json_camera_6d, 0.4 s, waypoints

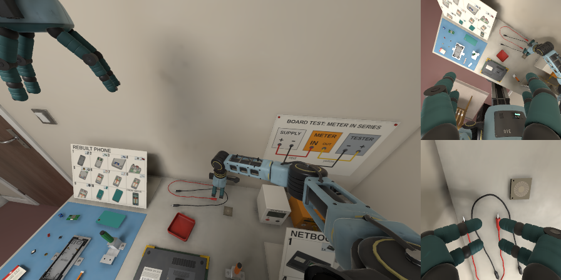R 47 266 734, 1 80 60, -23 58 -78, 22, tips 19 -20 109, 19 19 109, -19 19 109, -19 -19 109. L -255 -100 258, 0 79 61, 94 -20 27, 112, tips 19 66 131, 19 -66 131, -19 -66 131, -19 66 131. Base. Camera 1542, 0 -79 -61
{"right": {"position": [0.047, 0.266, 0.734], "rotation": [0.973, 0.133, -0.188, -0.230, 0.582, -0.780], "gripper": 0.022, "thumb": [0.019, -0.020, 0.109], "index": [0.019, 0.019, 0.109], "middle": [-0.019, 0.019, 0.109], "ring": [-0.019, -0.019, 0.109]}, "left": {"position": [-0.255, -0.100, 0.258], "rotation": [-0.337, -0.574, 0.746, 0.942, -0.203, 0.268], "gripper": 0.112, "thumb": [0.019, 0.066, 0.131], "index": [0.019, -0.066, 0.131], "middle": [-0.019, -0.066, 0.131], "ring": [-0.019, 0.066, 0.131]}, "base": [0.000, 0.000, 0.000]}

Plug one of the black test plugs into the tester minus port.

{"right": {"position": [0.005, 0.281, 0.768], "rotation": [0.994, 0.072, -0.088, -0.113, 0.607, -0.786], "gripper": 0.022, "thumb": [0.019, -0.020, 0.109], "index": [0.019, 0.019, 0.109], "middle": [-0.019, 0.020, 0.109], "ring": [-0.019, -0.020, 0.109]}, "left": {"position": [-0.255, -0.100, 0.258], "rotation": [-0.337, -0.574, 0.746, 0.942, -0.204, 0.268], "gripper": 0.112, "thumb": [0.019, 0.066, 0.131], "index": [0.019, -0.066, 0.131], "middle": [-0.019, -0.066, 0.131], "ring": [-0.019, 0.066, 0.131]}, "base": [0.000, 0.000, 0.001]}
